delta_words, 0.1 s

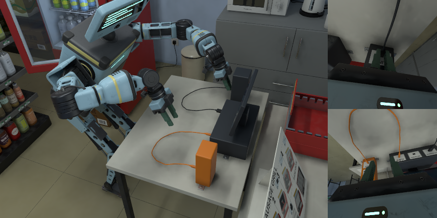R -16 810 905, 41 90 -17, 39 0 92, 42. L 284 924 1265, 38 91 -17, 41 -1 91, 12. Base. Camera 979, -4 64 77, 100 6 0

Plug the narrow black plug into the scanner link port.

R right 0 L right 1 up 1 near 1 tipaway 0 open 14
